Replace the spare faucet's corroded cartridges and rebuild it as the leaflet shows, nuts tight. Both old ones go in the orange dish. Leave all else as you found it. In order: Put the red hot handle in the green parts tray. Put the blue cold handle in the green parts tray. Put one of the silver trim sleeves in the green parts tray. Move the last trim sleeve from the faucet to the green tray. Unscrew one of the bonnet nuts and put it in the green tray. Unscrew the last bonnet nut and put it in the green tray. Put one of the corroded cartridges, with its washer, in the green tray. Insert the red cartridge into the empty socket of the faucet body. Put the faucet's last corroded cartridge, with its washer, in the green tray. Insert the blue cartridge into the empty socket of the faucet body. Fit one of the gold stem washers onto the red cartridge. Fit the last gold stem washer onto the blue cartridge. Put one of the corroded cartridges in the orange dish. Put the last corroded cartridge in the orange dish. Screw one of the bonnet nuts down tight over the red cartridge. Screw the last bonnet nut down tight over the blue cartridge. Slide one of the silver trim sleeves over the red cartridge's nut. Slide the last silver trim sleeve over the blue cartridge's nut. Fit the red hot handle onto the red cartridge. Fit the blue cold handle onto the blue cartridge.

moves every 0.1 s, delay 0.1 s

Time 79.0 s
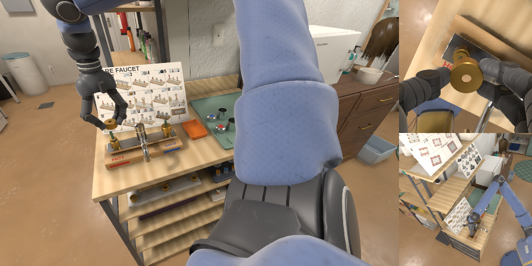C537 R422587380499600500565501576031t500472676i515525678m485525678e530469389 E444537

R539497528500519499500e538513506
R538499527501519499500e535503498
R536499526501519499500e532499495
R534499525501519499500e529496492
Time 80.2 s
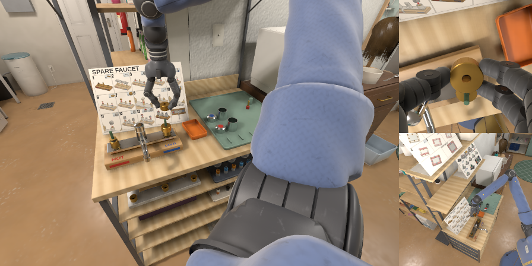C537 R466588416500600499600500500031t500472676i515525678m485525678e569473385 E444537

R528505525501519500500e513498493
R528503525501519500500e514505498
R529504525501519499500e516514503
R529505527500519499500e511510502
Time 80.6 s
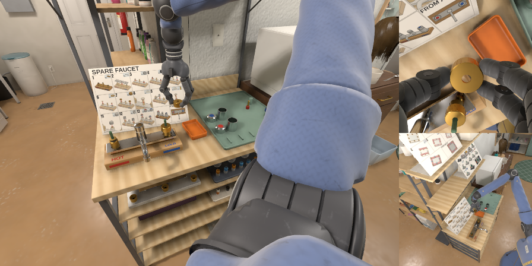C537 R478591427499600499596500472030t500472676i515525678m485525678e576475383 E444537

R528505528500519499500e504498496
R526505528501519499500e503498497
R526506528501518499500e506508503
R526509531501518500500e507515508
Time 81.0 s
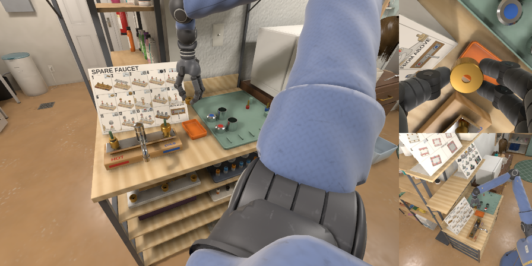C537 R490594439500600499584499446030t500472676i515525678m485525678e580476382 E444537

R526513533501519500500
R523518534501519499500
R520522535501519499500
R516528536501519499500
